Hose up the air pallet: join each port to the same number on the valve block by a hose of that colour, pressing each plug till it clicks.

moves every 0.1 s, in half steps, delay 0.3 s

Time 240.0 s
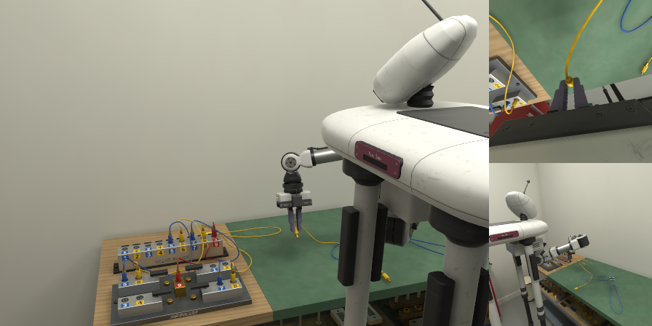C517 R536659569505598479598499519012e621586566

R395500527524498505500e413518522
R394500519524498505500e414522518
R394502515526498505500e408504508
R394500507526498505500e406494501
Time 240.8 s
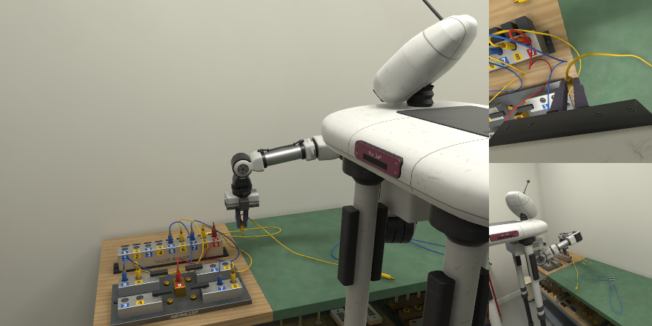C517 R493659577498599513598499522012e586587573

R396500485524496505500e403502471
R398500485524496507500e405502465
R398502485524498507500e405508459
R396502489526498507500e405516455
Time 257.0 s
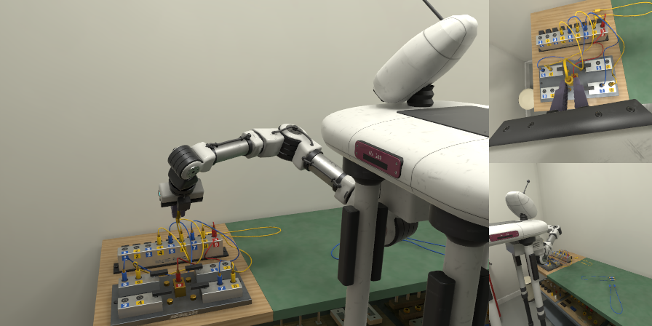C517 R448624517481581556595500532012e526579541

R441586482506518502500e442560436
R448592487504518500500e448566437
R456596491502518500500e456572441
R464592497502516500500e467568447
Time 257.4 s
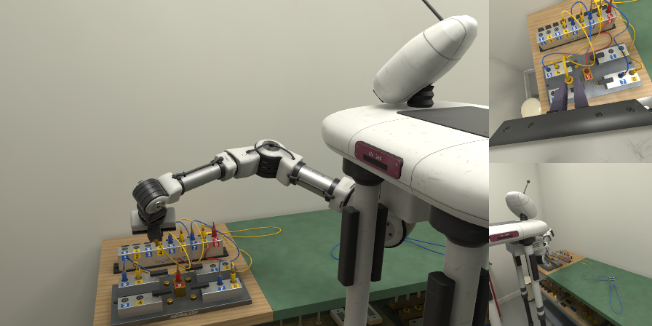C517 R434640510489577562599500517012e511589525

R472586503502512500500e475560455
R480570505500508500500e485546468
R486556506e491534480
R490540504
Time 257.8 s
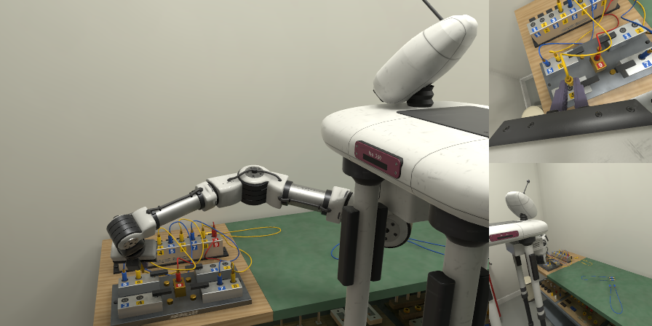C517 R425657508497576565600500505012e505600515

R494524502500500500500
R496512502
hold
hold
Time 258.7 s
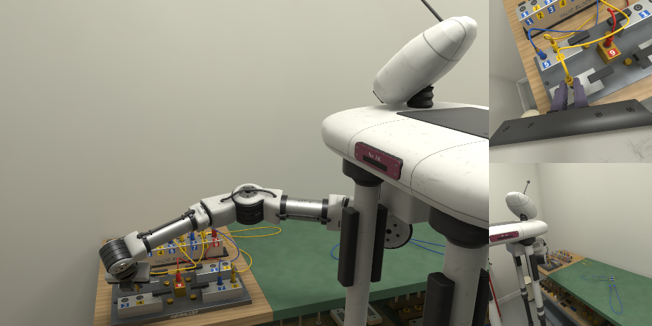C517 R421671509499576565600500501012e502609509

R502510500
R502508500
R500508502
R500510502
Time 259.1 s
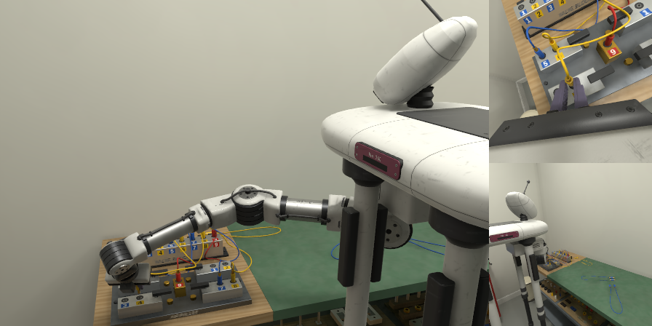C517 R421673509499576564600500501012e502610509

R500510500
R500510500
R500510500
R500512500
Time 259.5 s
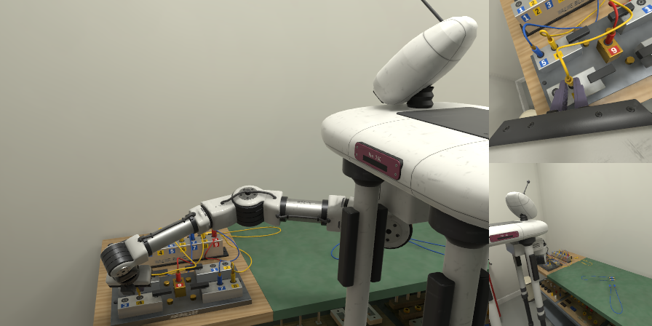C517 R422675509499577564600500501012e502611509

R500510500
R500512500
R500514500
R500518500
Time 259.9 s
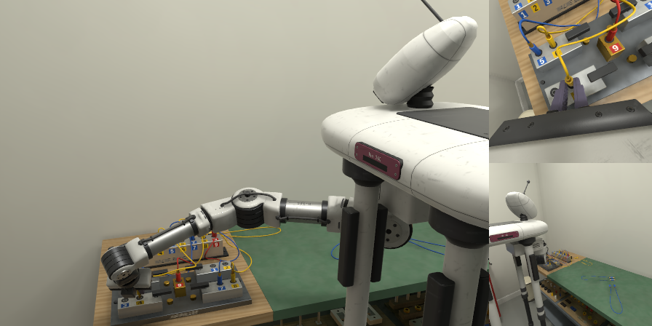C517 R422677509499577564600500501012e502612509

R500518500
R500518500
R500522500
R500526500
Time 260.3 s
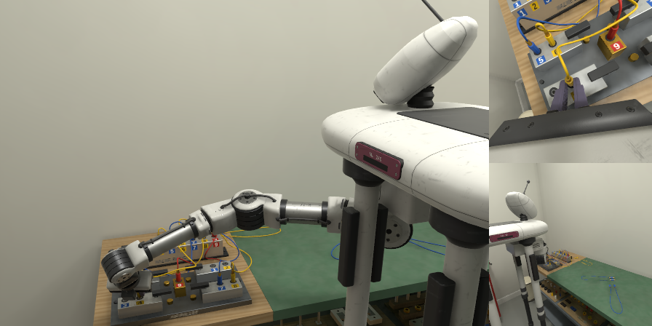C517 R422678509499576565600500501012e502614509

R500530500
R500530500
R500528500
hold
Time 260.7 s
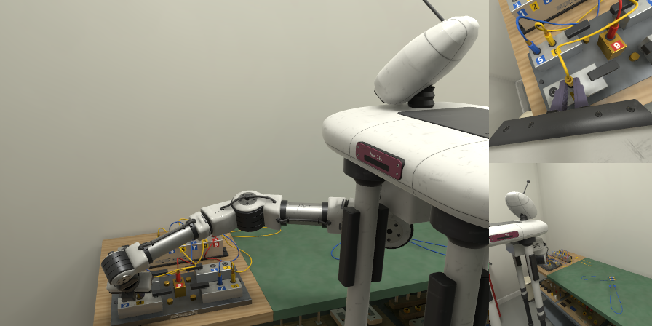C517 R422680509499576565600501501012e502615508

R500526500
R502520500
R502516500
R500510500
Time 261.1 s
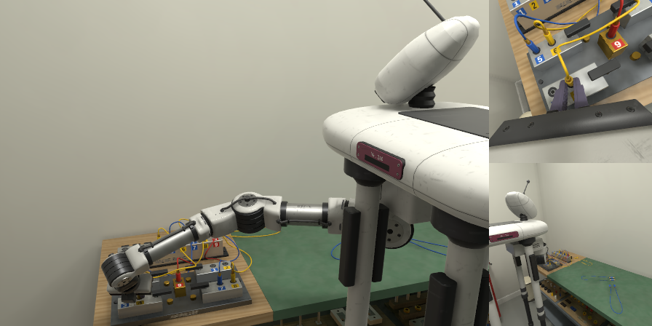C517 R422680509499575566600501501012e502615508

R500506500e502494504
R500502500e500490502
R502498500
hold
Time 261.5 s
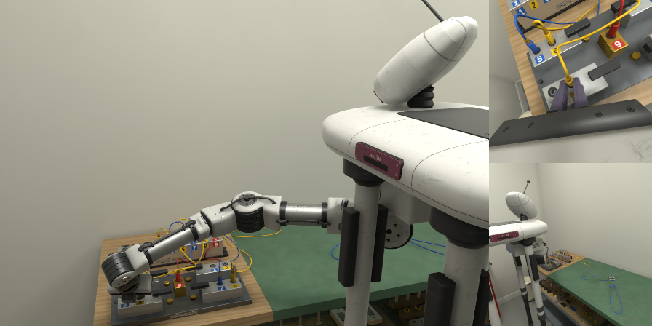C517 R422680509499576565600501501012e502615508

hold
R500498500498500500513
hold
hold
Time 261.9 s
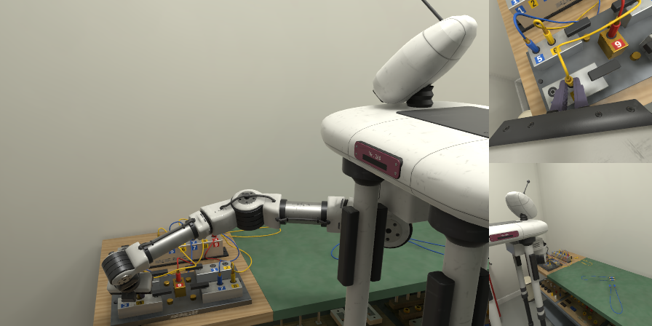C517 R422680509499577564600500501012e502613509

hold
hold
hold
R500498498
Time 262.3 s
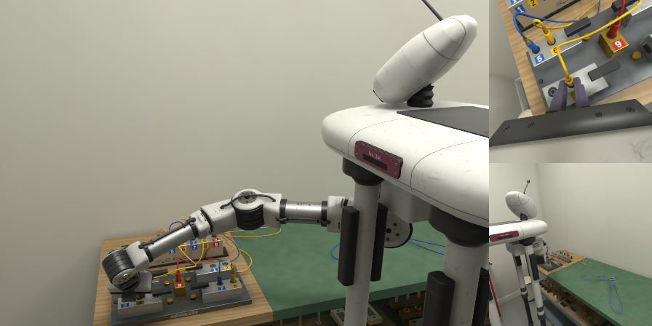C517 R422680509499577564600501501022e502613509

R502488490
R501476480
R501464470500498498500
R501458466498496498500
R509466476496492500500
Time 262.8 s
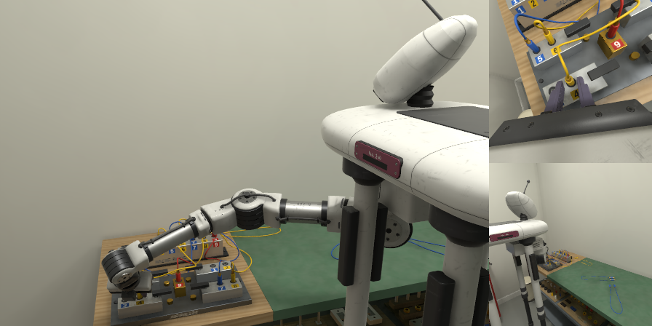C517 R422678508499577564600501501025e502612509

R520478493494490500500
R538486517490484498500
R557492534486478496500e545464607
R571496548482474496500e563466624
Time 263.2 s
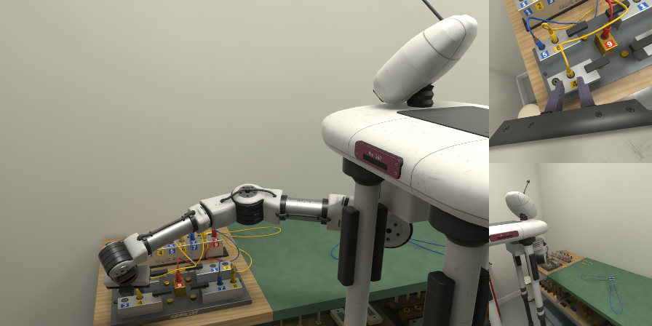C517 R423671502497578563600500505025e502608509

R581498552482470496500e577472626
R584500556482470494500e587478618
R584502556482470492500e593488606
R584502556482470490500e599494595
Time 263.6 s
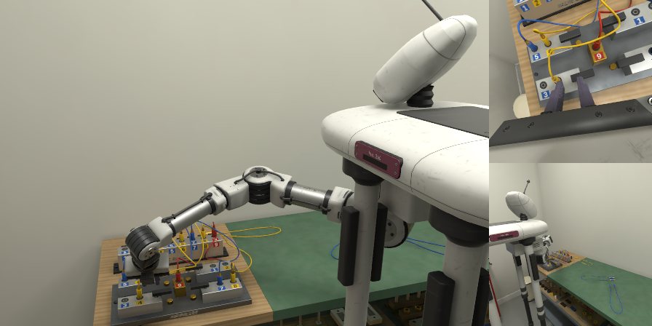C517 R436668510488585552597500523025e516600537

R584502558482468488500e604494585
R582502558482468488500e608496575
R582502556482470488500e610500565
R584502556484470488500e610506555
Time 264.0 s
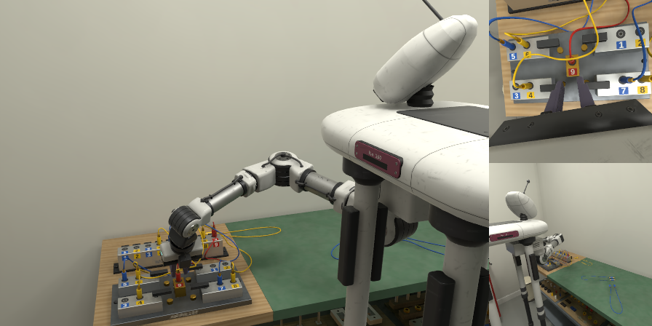C517 R452668520482591538591500542025e532598554

R584502558486470486500e607506545
R582502558486470484500e599506533
R582500556488468484500e595510525
R582500556488468484500e595506519
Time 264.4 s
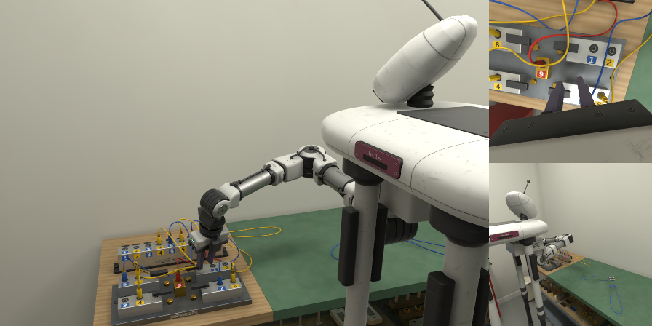C517 R470668532482596522578500563025e556598569

R584502556488470484500
R582502556490470482500
R582502556492470482500
R582502556492470482500e562496498
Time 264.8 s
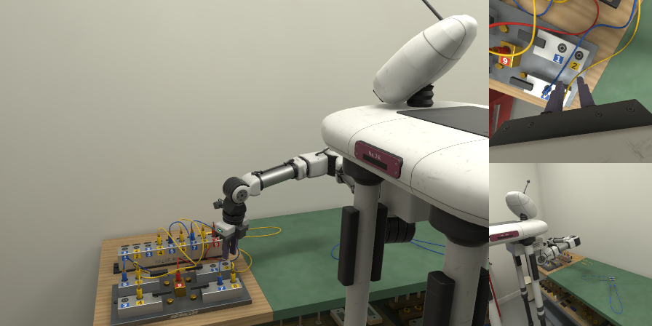C517 R488668545489599508561500580025e577599575

R584502556493468480500
R584502556493468480500
R581504554493470480500
R581504554497470480500e540490493
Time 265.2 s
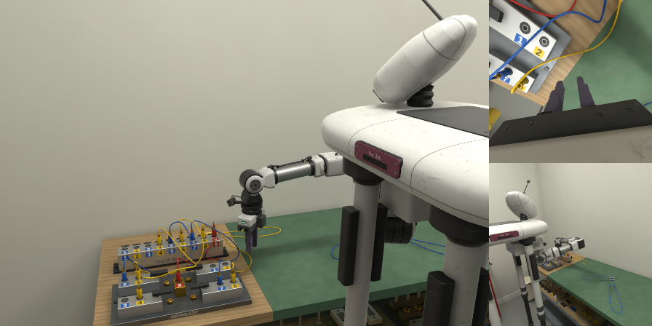C517 R506669557500600499541500591025e594601576

R582504556497468480500e536484491
R582506556499468480500e536482489
R583506554499470478500
R584506556501470478500
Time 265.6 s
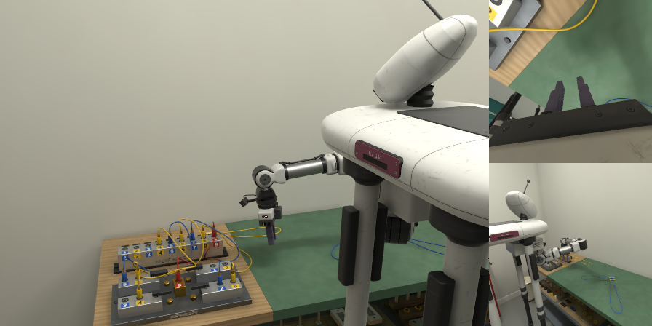C517 R524669569515599497518500598025e605600574

R582506556501468480500
R581506554503468480500e532480487
R581506554505470480500e532476485
R582506556505470480500e534476483
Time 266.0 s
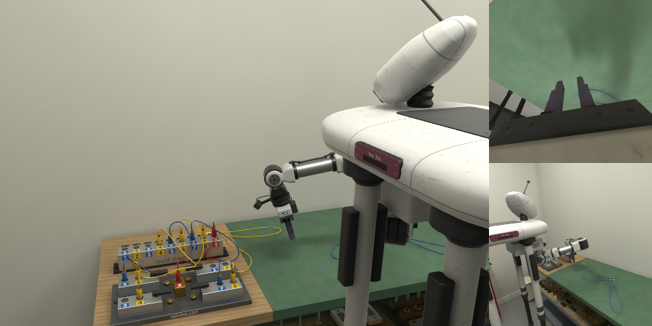C517 R542670581530595502495500600025e613597572

R582506556505470480500
R581504554508468482500
R581504554510468482500
R581506554510470482500e539474475
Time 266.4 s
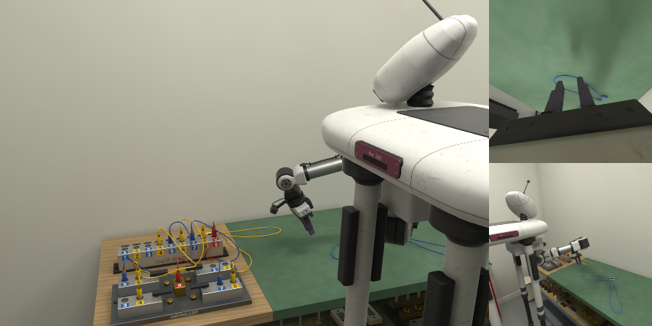C517 R560672593542590512471500596025e620593569

R581506554510470482500
R582506556512468484500
R583506554514468486500e561510466
R583508554514470486500e563514464
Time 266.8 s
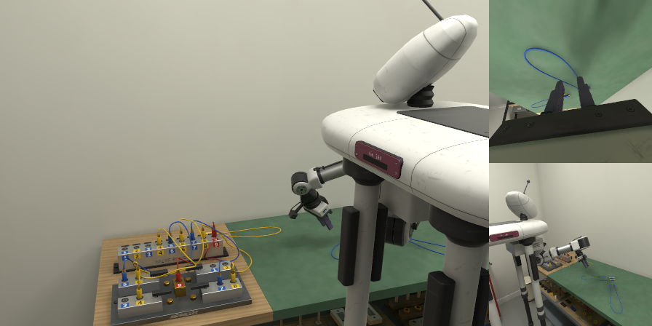C517 R578673605549583528450500586025e629589564

R580512556514470486500
R576516556514470486500
R569520554514474490500e547522469
R557524546510482494500e541542477
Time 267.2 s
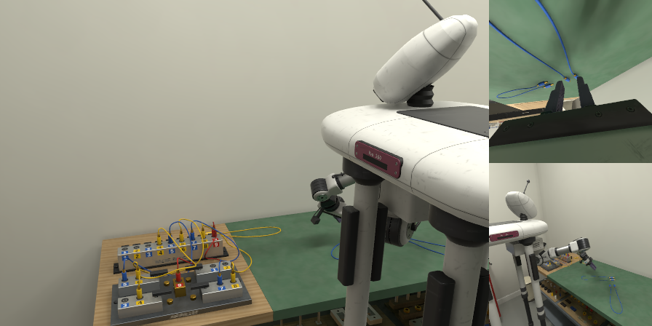C517 R596675617549574547431500572025e640589557

R541528537506490498500e526538487
R523524525e512524496
R512518516
R504510508500500500500
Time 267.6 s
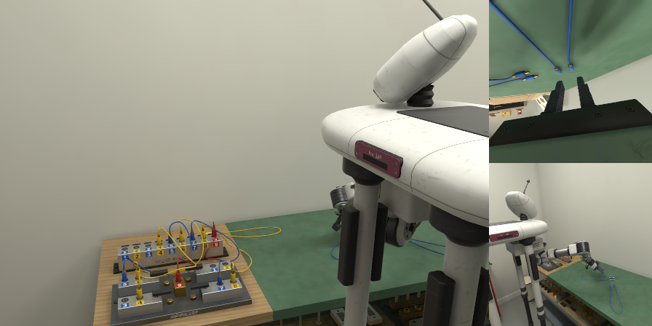C517 R612680629544565562418500558025e650595550

hold
hold
hold
R506504512
